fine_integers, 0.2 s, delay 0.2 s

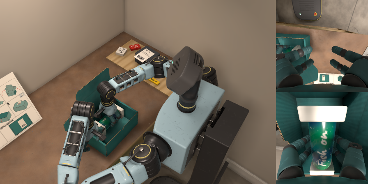R 439 0 101, 0 0 -100, 100 -3 0, 51, tips 19 -33 131, 19 34 131, -19 33 131, -19 -34 131. L 348 230 255, 0 0 -100, 0 100 0, 41, tips 19 29 113, 19 -29 113, -19 -28 113, -19 28 112. Base. Camera -175 670 1311, 37 -56 -74, -82 -57 2
43919,-28,10060,-22555,-21844,46,5057,1859,-3299,13062,1857,3379,13104,-1857,3341,13116,-1857,-3352,13096,34818,22982,25458,-21,-31383,-19,4115,1855,2868,11285,1857,-2866,11284,-1857,-2844,11264,-1857,2767,11192,0,0,0

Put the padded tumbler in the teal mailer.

43850,-60,3934,-22539,-21880,-20,3563,1859,-1050,12445,1857,-178,11829,-1857,43,12019,-1857,67,11968,34799,23003,25454,-21,-31386,-28,4119,1855,2881,11267,1857,-2878,11262,-1857,-2860,11242,-1857,2787,11223,0,-4,-2
